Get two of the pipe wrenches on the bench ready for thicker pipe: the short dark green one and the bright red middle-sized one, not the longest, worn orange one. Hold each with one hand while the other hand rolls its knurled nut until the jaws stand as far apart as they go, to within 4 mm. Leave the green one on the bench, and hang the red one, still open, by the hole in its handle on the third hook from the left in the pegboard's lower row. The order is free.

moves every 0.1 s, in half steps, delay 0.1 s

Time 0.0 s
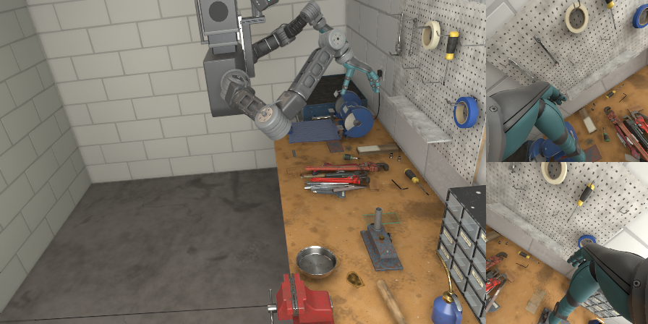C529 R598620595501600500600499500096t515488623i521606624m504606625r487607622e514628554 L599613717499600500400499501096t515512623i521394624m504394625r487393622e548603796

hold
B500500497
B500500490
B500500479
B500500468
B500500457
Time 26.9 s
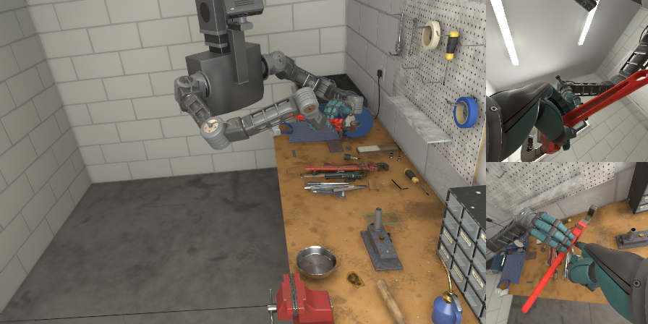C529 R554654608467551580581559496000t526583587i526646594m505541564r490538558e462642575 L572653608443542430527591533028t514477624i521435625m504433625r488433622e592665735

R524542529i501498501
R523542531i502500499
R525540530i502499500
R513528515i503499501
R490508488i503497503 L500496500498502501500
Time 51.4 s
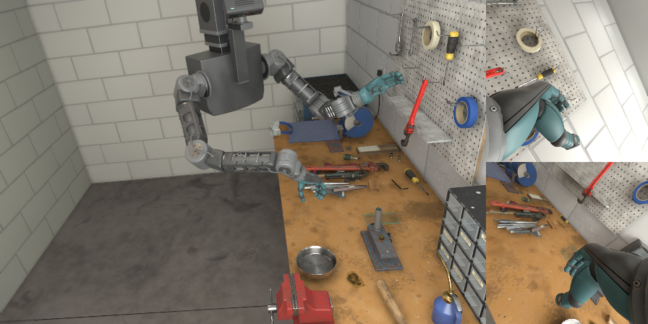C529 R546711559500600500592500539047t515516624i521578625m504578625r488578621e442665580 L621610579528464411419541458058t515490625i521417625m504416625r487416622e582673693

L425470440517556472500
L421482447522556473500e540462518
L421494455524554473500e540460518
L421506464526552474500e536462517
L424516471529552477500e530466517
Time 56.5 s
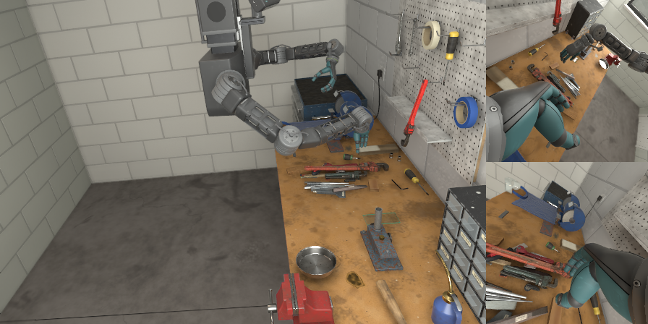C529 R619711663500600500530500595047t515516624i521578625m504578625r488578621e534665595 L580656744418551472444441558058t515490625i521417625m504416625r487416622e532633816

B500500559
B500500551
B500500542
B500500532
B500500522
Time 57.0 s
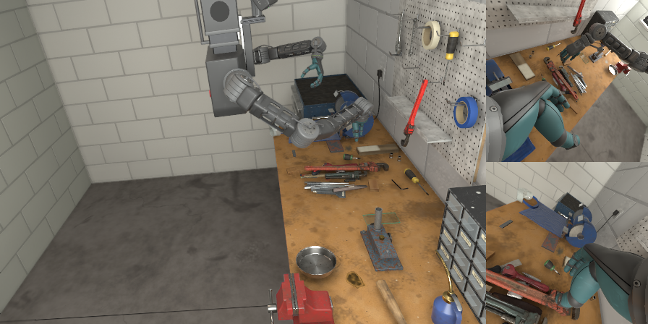C529 R621711685500600500516500599047t515516624i521578625m504578625r488578621e549665607 L571656759423551461436441549058t515490625i521417625m504416625r487416622e510633825

B500500512
hold
hold
Li500498500m500501500r501501500
Lt500484500i500493501m500513501r500514500
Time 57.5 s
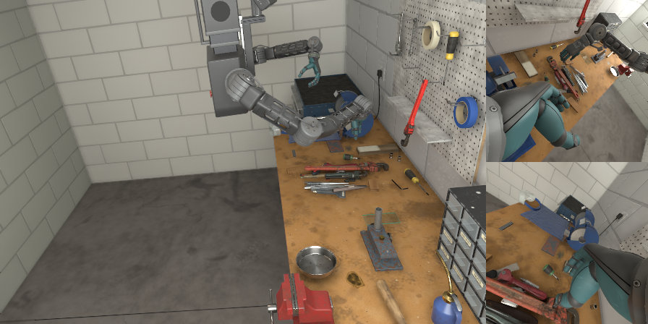C529 R621711688500600500514500599047t515516624i521578625m504578625r488578621e551665609 L570656761424551459435441548059t515490625i521417625m504416625r487416622e508633825

Lt500473500i500481498m499511502r498514500
Lt503462492i501481497m500518495r499518496
Lt506458482i502481495m501518493r501517495
Lt508461476i503482494m501517493r502517494
Lt508468471i503482492m501516491r502516492
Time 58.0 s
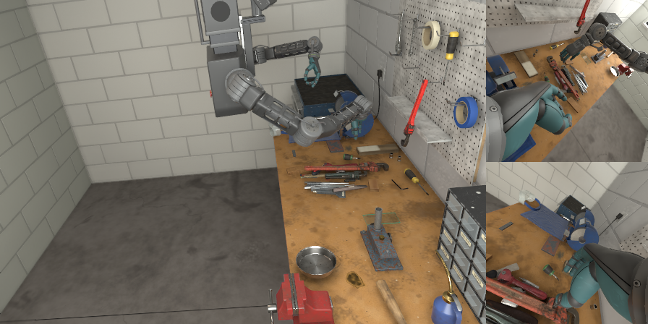C529 R621711688500600500514500599047t515516624i521578625m504578625r488578621e551665609 L570656761424551459435441548007t521438610i523389621m505442620r487442617e508633825

Lt506478477i502483491m500515490r502515491
Li501486491m500514489r502514490
Li501487490m500513488r502513489
Li501489491m498511488r502512488
Li501489490m501510487r501511488
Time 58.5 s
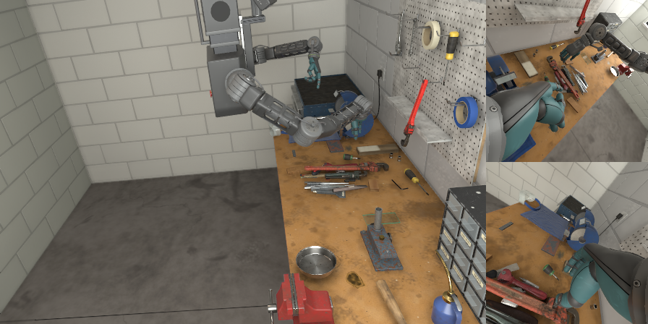C529 R621711688500600500514500599047t515516624i521578625m504578625r488578621e551665609 L570656761424551459435441548000t527416587i526366606m505464603r490465601e508633825

Li501491490m501509486r501509487
Lm501506487r501508487
Lm500503490r501505488
Li500499499m500500493r501502491
L498502499m500499494r500500493
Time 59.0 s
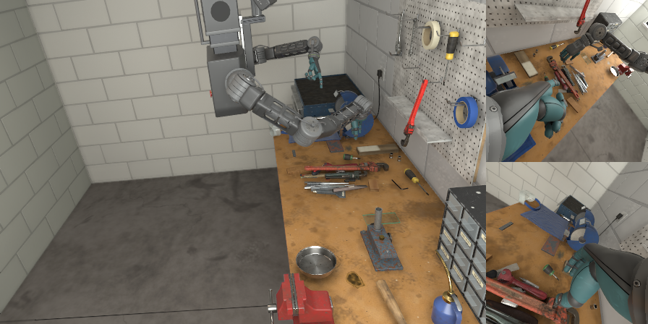C529 R621711688500600500514500599047t515516624i521578625m504578625r488578621e551665609 L570656761424551459435441548000t527416587i527357597m505473584r492476581e508633825

Lm500498494r500499494
Lm500498494r500499494
Lm500498495r500498495
Lm500498495r500498495
Lm500497495r499497496
R499504498 Lm500497496r499497496
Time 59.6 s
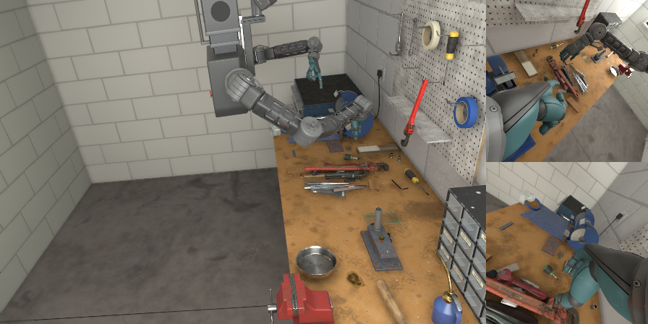C529 R621711688500600500514500599047t515516624i521578625m504578625r488578621e551665609 L570657761424551459435441548000t527416587i527357597m505468573r492473571e507633825

R498512492499500498500 Lm500497496r499497496
R495526483 Lm500497496r500497495
R491540474499500496500 Lm500497496r500497496
R488554466498500494500 Lm500496496r500497496
R486566456500498492500 Lm500496497r499497496
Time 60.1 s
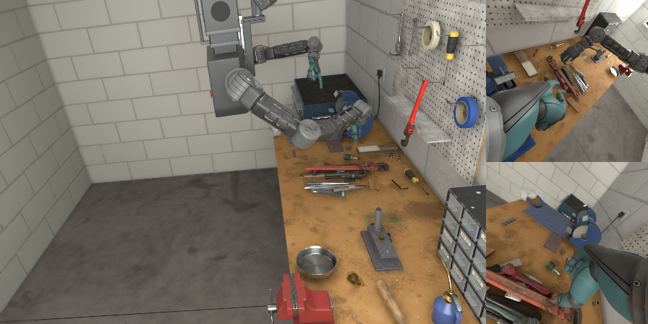C529 R620719683503600499514500599047t515516624i521578625m504578625r488578621e547668605 L570657761424551459435441548000t527416587i527357597m505463567r491468564e507633825

R485574452500498492500 Lm500497497r499496496
R484578448500498492500 Lr499496497
R485574452498500492500 Lm500499499r500497498
R486564458498500492500
R490548470498500494500
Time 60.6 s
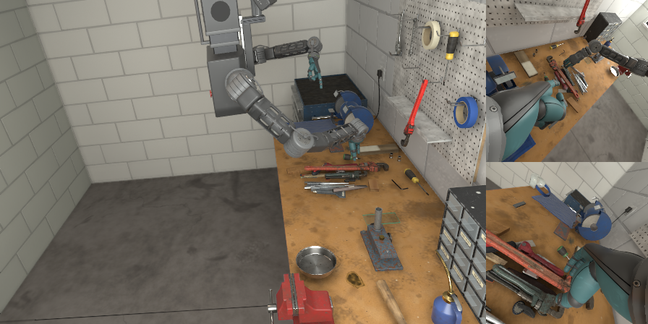C529 R616738671510599498513500599047t515516624i521578625m504578625r488578621e539674599 L570657761424551459435441548000t527416587i527357597m505460564r490463559e507633825

R494534477
R496518487499500498500
R498508494
hold
hold
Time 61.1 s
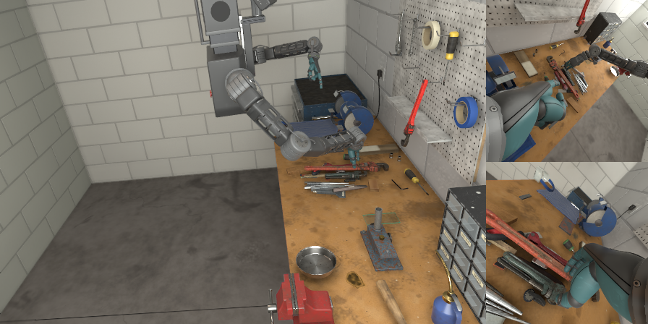C529 R616741669511599498513500599047t515516624i521578625m504578625r488578621e537675597 L570657761424551459435441548000t527416587i527357597m505460564r490463559e507633825

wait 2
R498506501
R498516501501500502500
R494530502502500506500
R494538502502500508500
R492544502501500510500
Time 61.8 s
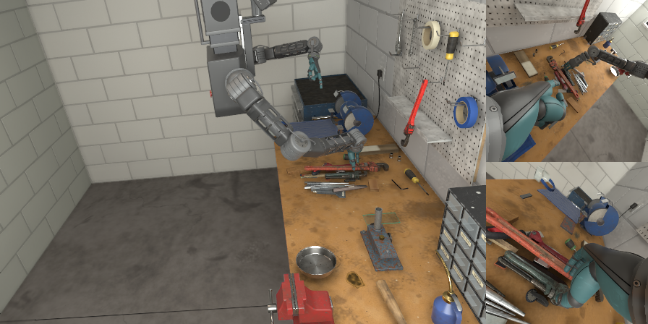C529 R615746669508600499513500599047t515516624i521578625m504578625r488578621e537676600 L570657761424551459435441548000t527416587i527357597m505460564r490463559e507633825

R494542502500500508500
R494534502502500506500
R496524499501500504500
R498512499
hold
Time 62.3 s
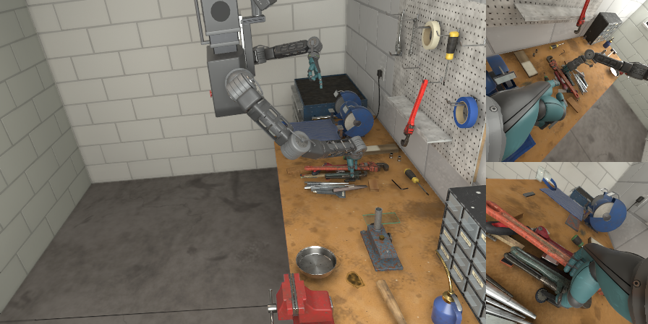C529 R613754669503600500513500599047t515516624i521578625m504578625r488578621e537678604 L570657761424551459435441548000t527416587i527357597m505460564r490463559e507633825

hold
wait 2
R500504500
R500508500
R500512500
R500510500
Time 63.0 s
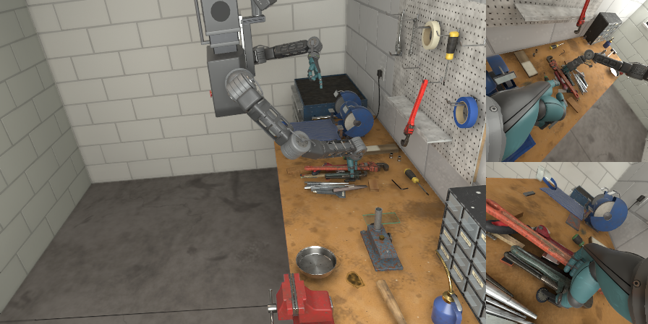C529 R613756669503600499513500599047t515516624i521578625m504578625r488578621e538678605 L570657761424551459435441548000t527416587i527357597m505460564r490463559e507633825

R502510499
R500510500
R500512500
R498514501m500502500
R499510502m500503500
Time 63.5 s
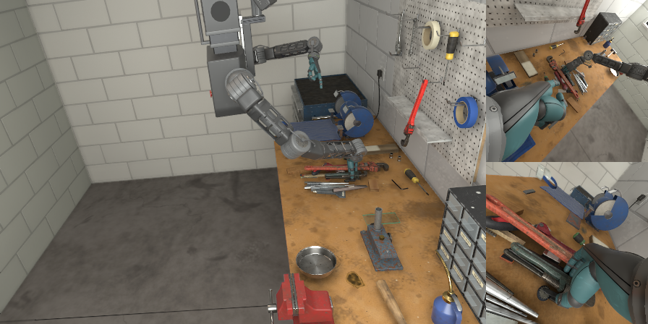C529 R614758669503600500513500599045t515516624i521577625m504575625r488578621e538678606 L570657761424551459435441548000t527416587i527357597m505460564r490463559e507633825

R500500500500500500500
R499500502m500505501
Ri500501500m500505501
Rm500505501
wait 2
Rm500505501
R499502504499498502500m500506501
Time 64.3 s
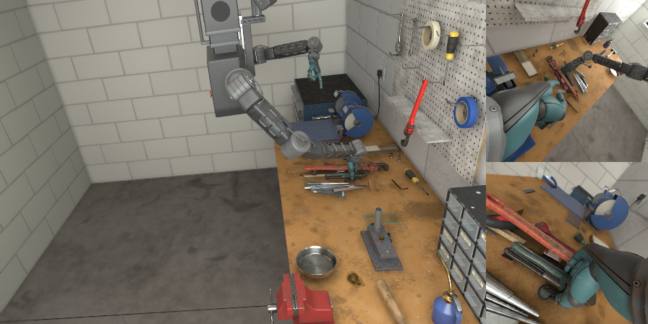C529 R614758669503600500513500599046t515516624i521578625m504576625r488578621e537679606 L570657761424551459435441548000t527416587i527357597m505460564r490463559e507633825

R497504505
R497506505i500499500
hold
R497506505498498501500m500506500
hold
hold
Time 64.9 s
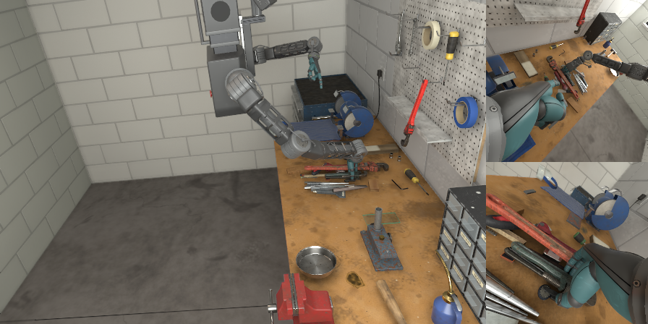C529 R614758669503600500512500599046t515516624i521578625m504576625r488578621e538678607 L570657761424551459435441548000t527416587i527357597m505460564r490463559e507633825

Rt500505500i500495500m500499501r500496500
Rm500497500
Rt500505500m500496500r500496500
Rt500504500i500496500m500496500r500496500
Rt500499500i500496500m500496500r500496500
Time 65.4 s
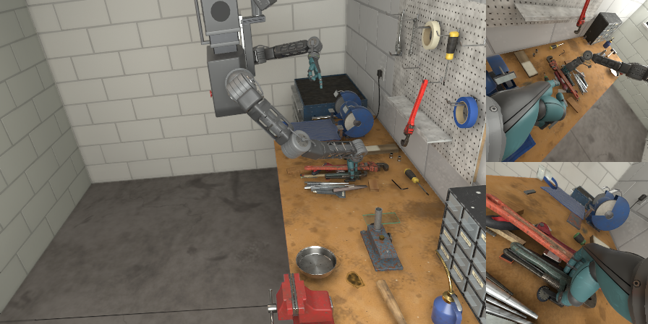C529 R614758669503600500512500599038t515520625i521575625m504572625r488573621e538678607 L570657761424551459435441548000t527416587i527357597m505460564r490463559e507633825

Ri500496500m500496500r500496500
Ri500495500m500496500r500501500
Ri500495500m500496500
Rm500499500
Ri500495500m500501500
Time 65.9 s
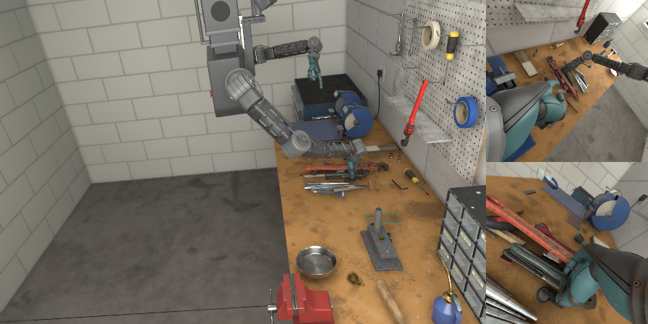C529 R614758670503600500512500599037t515518625i521571626m504568625r488573621e538678607 L570657761424551459435441548000t527416587i527357597m505460564r490463559e507633825

Ri500495500
Ri500494500
Ri500494500
Ri500493500
Ri500493499
Rt500503500i500496499
Rt501521496i500488496m500495498r500498500
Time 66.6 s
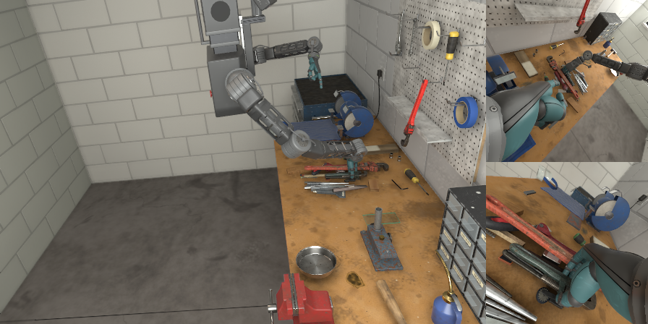C529 R614757670503600500512500599035t515517625i521566626m504568625r488573621e538678607 L570657761424551459435441548000t527416587i527357597m505460564r490463559e507633825

Rt503538488i499479492m500490496r500496499
R496506495t505547480i499472488m500487495r500494499
Rt505544481r500495499
Rt506544481i499470488m501486495r500495499
Rr500495499
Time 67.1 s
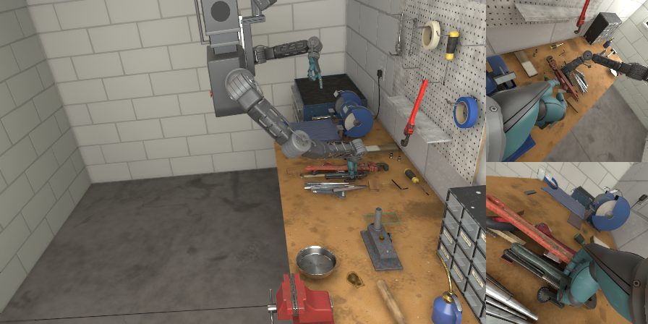C529 R614757670503600500512500599030t516521624i523566626m504567625r488570621e538678607 L570657761424551459435441548000t527416587i527357597m505460564r490463559e507633825

hold
hold
R495502497
R495496497
R497486497
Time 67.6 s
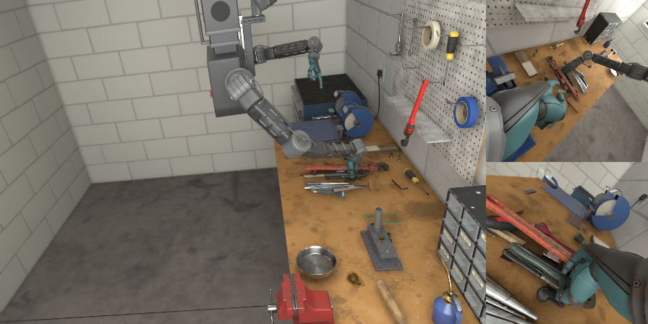C529 R613757669502600499512501599030t517521625i525565626m504566625r488570621e538678607 L570657761424551459435441548000t527416587i527357597m505460564r490463559e507633825

R499476498t503545480i495471487
R504462501
R504456501
R502458501
R502466501
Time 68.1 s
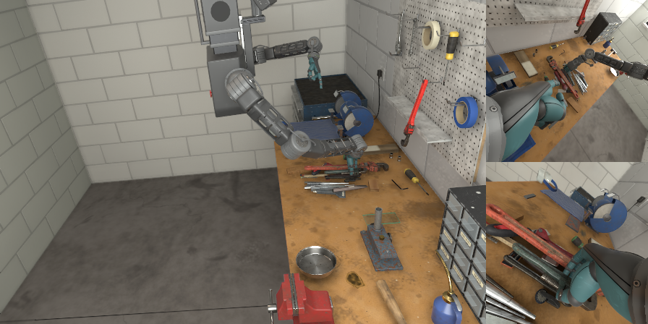C529 R613750669503600499512501599030t516521624i520566626m504566625r487569621e538677603 L569657761424551459435441548000t527416587i527357597m505460564r490463559e507633825

hold
R502490499
hold
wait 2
R502480501
R502462501t502545480
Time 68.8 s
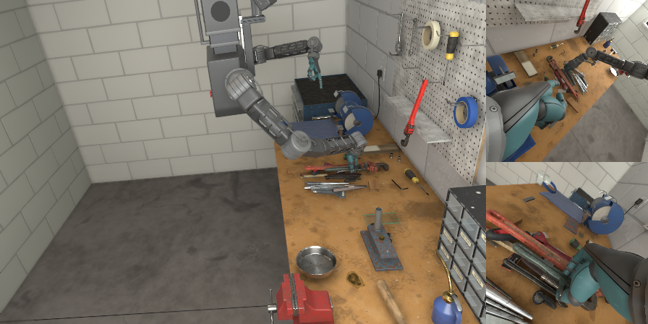C529 R613748669503600499512501599030t516521624i520566626m504566625r487569621e538676602 L569657761424551459435441548000t527416587i527357597m505460564r490463559e507633825

R502436501504500501500
R499420502511500501500
R494410508521498500500
R489408513529498498500 L501502498
R486412516535496499500 L504508491
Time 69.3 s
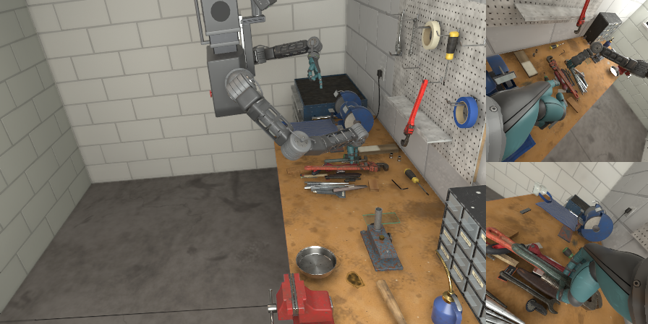C529 R612731671503600508511491599030t516521624i520566626m504566625r487569621e536674595 L569657761424551459435441548000t527416587i527357597m505460564r490463559e507633825

R486414518537496500500 L508516477
R488416518539496500500 L515532458
R488416518541496499500e482506486 L523544442
R486418518541496499500 L528554428
R486418518539496500500 L529556424
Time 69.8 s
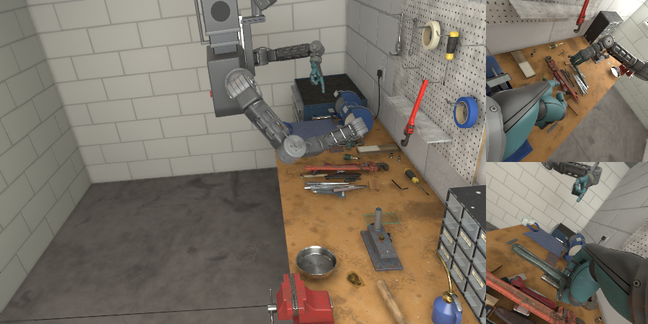C529 R608709677504590543507456590030t515521624i520565626m504566625r487569621e530676591 L574665750424551459435441548000t527416587i527357597m505460564r490463559e514638821

R485418521539496500500 L529558424
R486418518541496499500 L529558424
R487420520541496499500 L531556423
R489420520541496499500 L529554424e544524455
R485420521539494500500 L525538425e540516458
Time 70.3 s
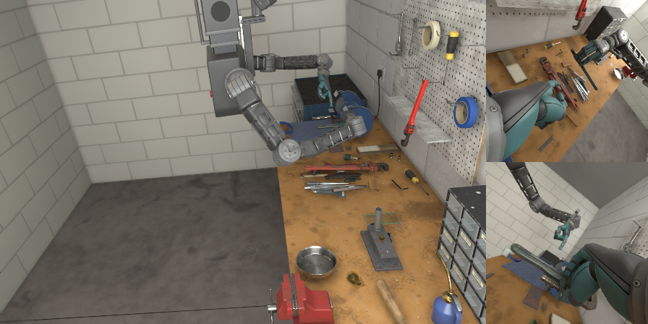C529 R605690682503572569504431572030t515521624i520565626m504566625r487569621e526681594 L580678733424550459435441548000t527416587i527357597m505460564r490463559e525645810

R487420520539496500500 L520518428
R487424520537496500500 L512494432
R489432520535496499500 L505474436
R492448515527496499500e496512522 L502462439
R494466510519498501500e497506513 L501462444
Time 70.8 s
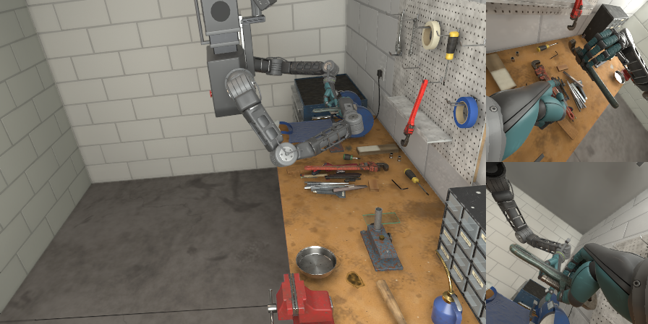C529 R601670688500546589500411546030t514520624i520564626m504565625r487569621e524686601 L583678714424551460435441548000t527416587i527357597m505460564r490463559e533646802

R499482502 L500472456
L501480473
L501492487
hold
hold
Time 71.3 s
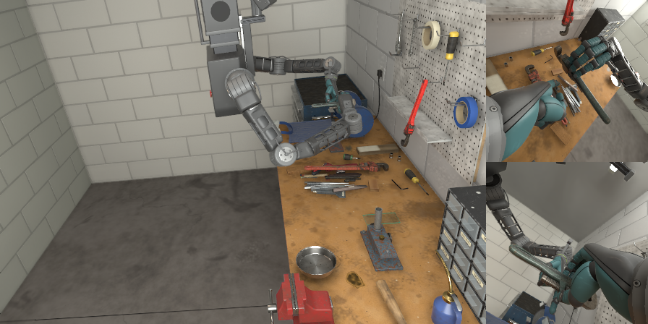C529 R601668688500542591501409542030t514520624i520564626m504565625r487569621e524686601 L583673707424551459435441548000t527416587i527357597m505460564r490463559e536645799

R500496500
Rt504546480i499473488m501489496r501496500
hold
hold
Ri493478490r500493498
Rt509549480
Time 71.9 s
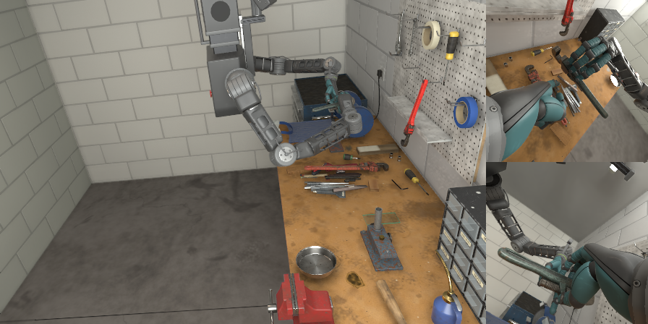C529 R601668688500542591501409542029t510518624i528559624m505564625r489571622e524686601 L583673707424551459435441548000t527416587i527357597m505460564r490463559e536645799

Rt511549480 L502498499
hold
hold
Rt511549480i492478490r499495499
hold
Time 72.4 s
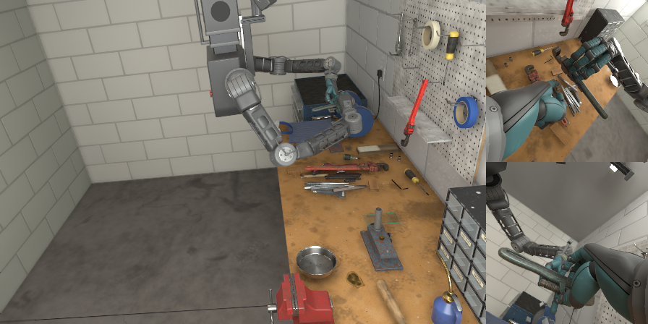C529 R601668688500542591501409542029t511517624i528559625m505564624r489570621e524686601 L584673707424551459435441548000t527416587i527357597m505460564r490463559e536645799

Rt512549479m499491496r500495499
Ri502477490m500492497r500496499 L500506492499500498500
L500514477499498496500
Rt504548479i503475490m501494498r499497500 L499526459500496492500
Ri502473489m500492497r500497500 L498534447499494488500
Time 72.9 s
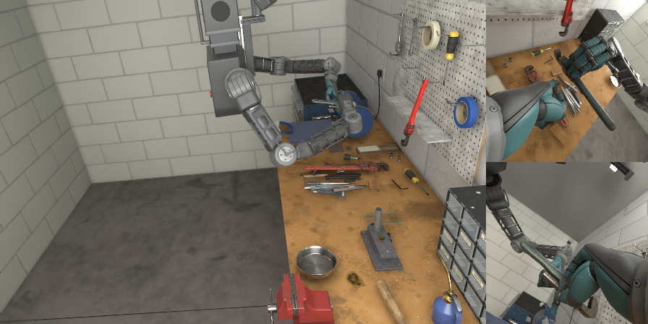C529 R601668688500542591501409542029t519520624i518565626m504563624r488564620e524686601 L584675704425552459434442548000t527416587i527357597m505460564r490463559e536647797

L497536445499494488500
Rt502547480r500497500 L497532453499496490500
L499522467500496492500
Rt501546480r500497499 L500510484501498496500
hold
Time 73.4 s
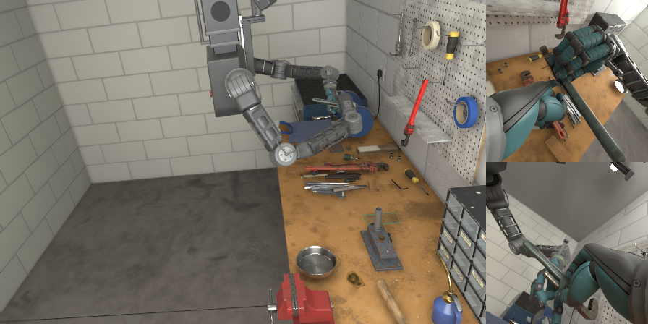C529 R601668688500542591501409542029t519520624i515565626m503563624r488561621e524686601 L583683693431558455427448545000t527416587i527357597m505460564r490463559e537650794

Rt500546481r500496499 L502500501
hold
hold
Rt500546480i504472488m501493497
hold
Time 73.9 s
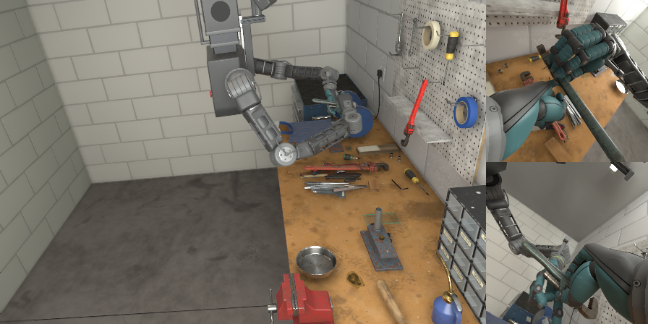C529 R601668688500542591501409542029t517520624i516564626m503563624r488562621e524686601 L583683693431558456427448545000t527416587i527357597m505460564r490463559e537650793

hold
Rt501547480i497475489r500492497
hold
hold
Rt506548481
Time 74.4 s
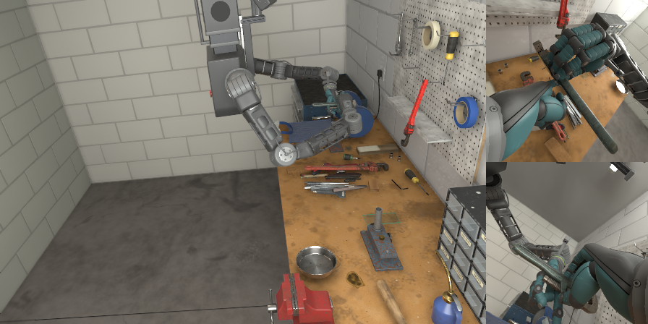C529 R601668688500542591501409542030t512518624i515563625m504563624r487564621e524686601 L583683693431558456427448545000t527416587i527357597m505460564r490463559e537650793

Rt505544484i505478492m501494498r501493498
Rt505541486i505479492m501495498r501494498
Rt504539487i503481493m500496498
Rt503538488i499484494m500497499
Rt504537489i498485495
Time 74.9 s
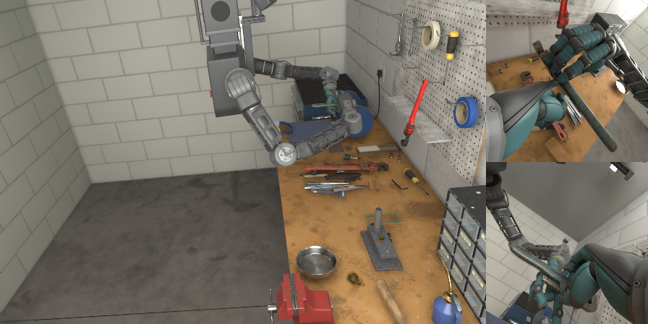C529 R601668688500542591501409542030t512517624i522562625m504563624r488565622e524686601 L583683693431558456427448545000t527416587i527357597m505460564r490463559e537650793

Ri499485495
Rt504536490m500497499r500494498
Rt504535490
hold
hold
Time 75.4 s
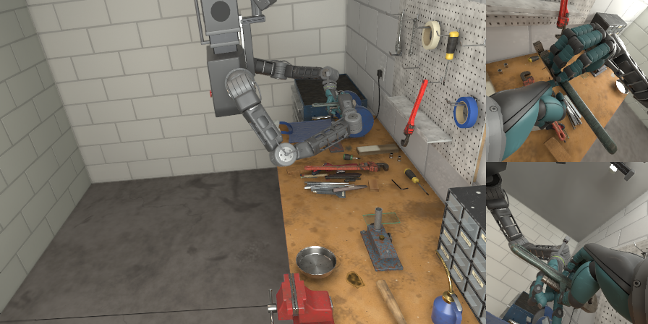C529 R601668688500542591501409542031t513517624i521563626m504564625r488565621e524686601 L583683693431558456427448545000t527416587i527357597m505460564r490463559e537650793

hold
Ri499486495m500498499
hold
hold
L501494502499504513500e510492491
L499486502500510521500
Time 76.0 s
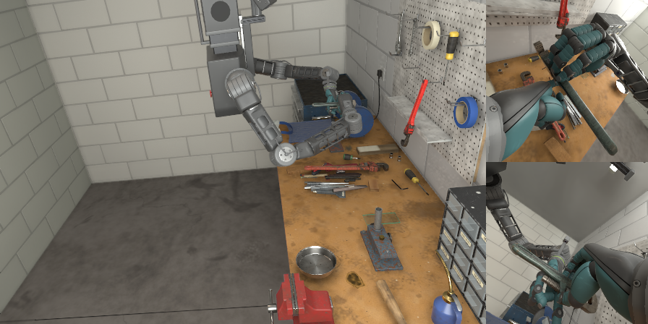C529 R601668688500542591501409542031t513517624i520563626m504564625r487564621e524686601 L583683693431558456427448545000t527416587i527357597m505460564r490463559e538650793

Rt505534490r500494497 L500478494500508516500
L499476488
L500470500501500502500
Rr501496498 L500462521
Ri500484495 L501456533
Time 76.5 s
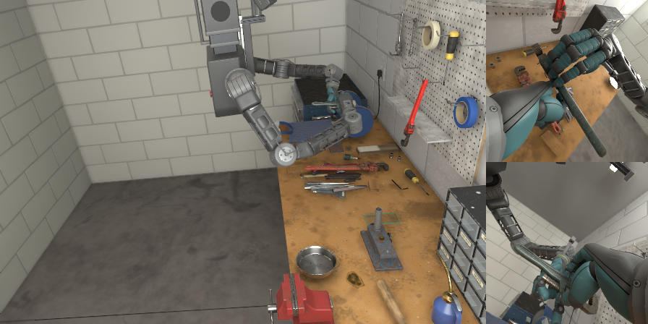C529 R601668688500542591501409542031t515518624i520564626m504564624r487564620e524686601 L583677693424550459435440547000t527416587i525357597m505460564r490463559e540647791

L502456537i503500500
L502456537i505500499
R502498499 L501464535i506500499
L501496518i506501499
L501534498i505500500
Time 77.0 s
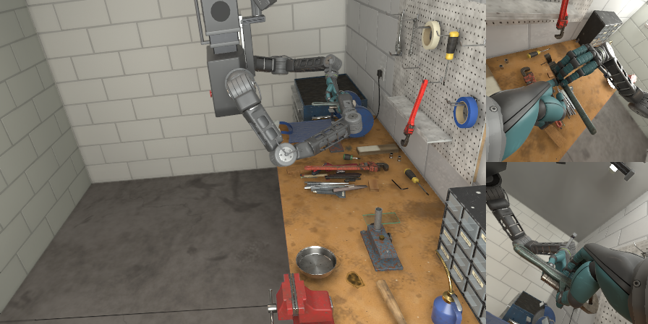C529 R601668688500542591501409542031t515518624i521564626m504564624r488564620e524686601 L583667702424550459435441547000t527416587i528357596m505460564r490463559e538644796

L499568465i501500500
L499576444i497500501
L499544444i495500501e515516465
L501504466e515496479
L504472499
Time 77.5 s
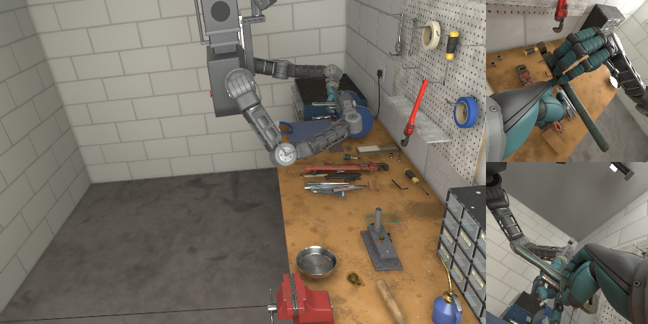C529 R601668688500542591501409542031t515518624i521564626m504564624r488564620e524686601 L582680693424550459435441548000t527416587i528357597m505460564r490463559e540648790

L501462520
L501456533
L500456537i503500500
L502456537i504501500
Rt502533490r500496499 L501464535i505501500
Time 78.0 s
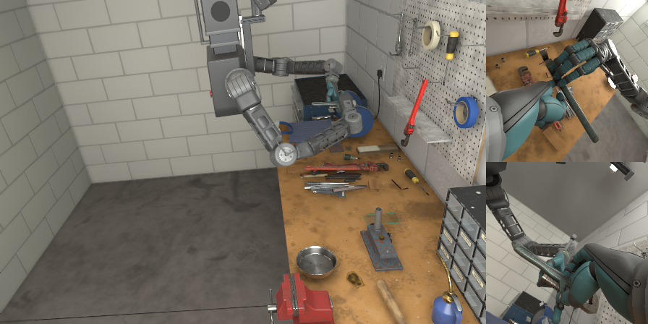C529 R601668688500542591501409542031t516518624i521564626m504564624r488565620e524686601 L583671699424550459435441547000t527416587i526356597m505460564r490463559e539644795

L501496518
L499534498i504500499
L499568465i501499499
L501574444i498499500
L499544444i496499500e515516465
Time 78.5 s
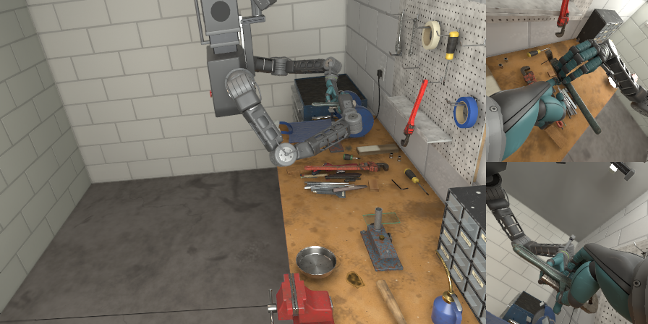C529 R601668688500542591501409542031t515518624i521564626m504564625r488565620e524686601 L583676698424550459435441548000t527416587i530357596m505460564r490463559e539648792

L501506466i497500501e513498480
L502474499e505486503
L501462520e497484518
L501454533
L502454537
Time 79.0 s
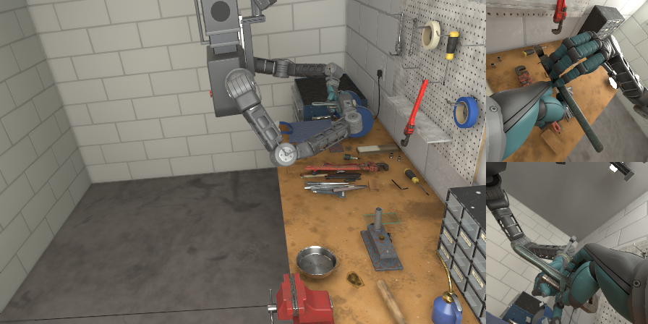C529 R601668688500542591501409542031t515518624i521564626m504564625r488565621e524686601 L582674696424550459435440547000t527416587i525356597m505460564r490463559e540646793

L502456537i503500499
L501464535i504499498
L500498521i505498496
L500534500i504500498
L499568465i501501501
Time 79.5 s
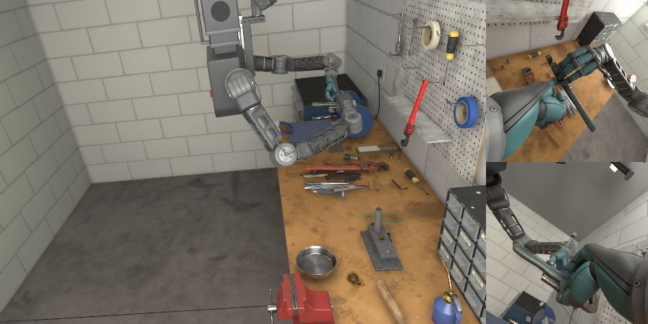C529 R601668688500542591501409542031t515518624i521564626m504564625r488565621e524686601 L583669702424551459435441548000t527416587i529355594m505460564r490463559e538645796

L500576442i498501502
L499554452i497501502
hold
hold
Rm499498500r500495498
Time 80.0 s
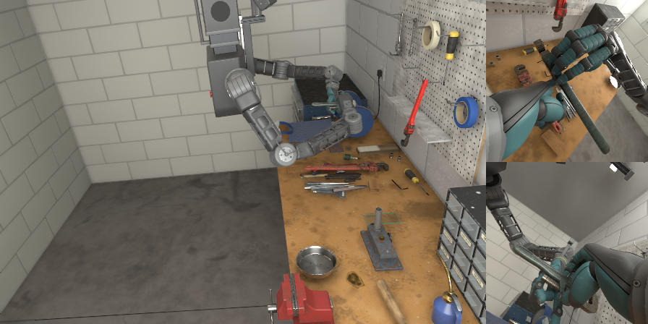C529 R601668688500542591501409542031t515518624i521564626m504564625r488565621e524686601 L582681694424550459435441548000t527416587i527357596m505460564r490463559e539650791

hold
L501496496
L502488485
L501476489
L501466510e503480510
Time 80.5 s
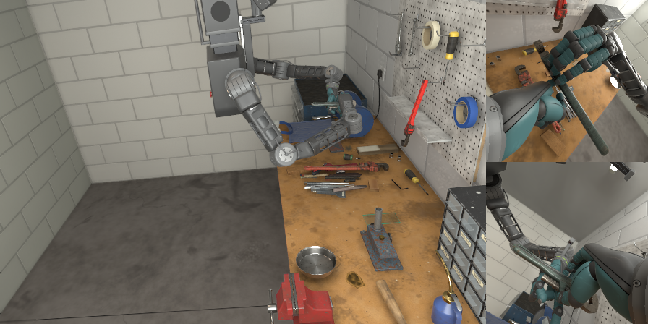C529 R601668688500542591501409542031t515518624i521564626m503564625r488565620e524686601 L583679692424550459435441548000t527416587i527357596m505460564r490463559e540649790

L502458529
L501456535i501502503
L501468527i502504505
L500482515i503505506
Li504502503
